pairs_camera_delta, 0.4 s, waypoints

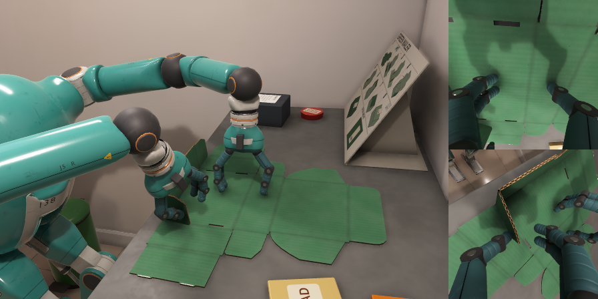R -73 108 725, 25 58 77, 65 -70 31, 35, tips 0 -27 146, 12 26 147, -12 26 147. L 44 85 837, 0 95 30, 96 9 -27, 80, tips 0 49 146, 12 -49 146, -12 -48 147. Base. Camera 1321, -7 -89 -44

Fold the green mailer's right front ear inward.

R: position x=+9 y=-21 z=+40 rotation rx=-4.5 ry=-9.6 rz=-5.0 grip=-1 thumb thumb_x=+0 thumb_y=+1 thumb_z=-1 index index_x=+0 index_y=+0 index_z=+0 middle middle_x=+0 middle_y=+0 middle_z=+0 | L: position x=+0 y=+14 z=+8 rotation rx=+0.6 ry=-0.4 rz=+1.5 grip=+2 thumb thumb_x=+0 thumb_y=+2 thumb_z=+1 index index_x=+0 index_y=+1 index_z=+1 middle middle_x=+0 middle_y=+0 middle_z=+0 | base forward=+0 left=+0 turn_left=+0.0
